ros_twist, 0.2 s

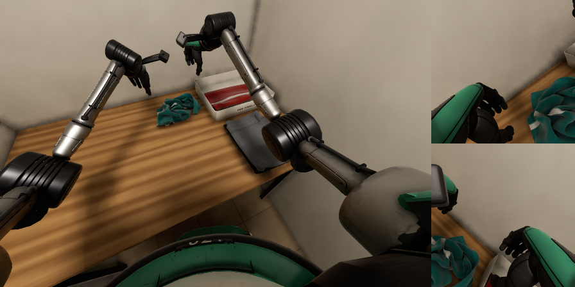R 722 4 234, 21 11 -97, 86 44 24, 46, tips 15 16 124, 21 77 125, 4 77 125, -13 78 122, -28 80 109. L 693 200 169, 13 5 -99, -95 -28 -14, 31, tips 15 -26 124, 21 -72 125, 4 -72 125, -13 -72 121, -28 -74 109. Base. Head -7 49. Camera 139 -9 526, 57 -8 -82, -12 -99 1

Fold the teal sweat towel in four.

right_twist: {linear: {x: 0.000, y: 0.000, z: 0.000}, angular: {x: 0.00, y: 0.00, z: 0.00}}
right_gripper: {position: 0.046}
right_thumb: {thumb_x: 0.000, thumb_y: 0.000, thumb_z: 0.000}
right_index: {index_x: 0.000, index_y: 0.000, index_z: 0.000}
right_middle: {middle_x: 0.000, middle_y: 0.000, middle_z: 0.000}
right_ring: {ring_x: 0.000, ring_y: 0.000, ring_z: 0.000}
right_little: {little_x: 0.000, little_y: 0.000, little_z: 0.000}
left_twist: {linear: {x: 0.061, y: 0.023, z: -0.116}, angular: {x: -0.05, y: 0.14, z: 0.08}}
left_gripper: {position: 0.033}
left_thumb: {thumb_x: -0.002, thumb_y: 0.043, thumb_z: 0.005}
left_index: {index_x: 0.000, index_y: -0.009, index_z: 0.007}
left_middle: {middle_x: 0.000, middle_y: -0.005, middle_z: 0.005}
left_ring: {ring_x: 0.000, ring_y: 0.000, ring_z: 0.000}
left_little: {little_x: 0.000, little_y: 0.000, little_z: 0.000}
cmd_vel: {linear: {x: 0.000, y: 0.000}, angular: {z: 0.00}}
head: {pan: 0.00, tilt: 0.00}
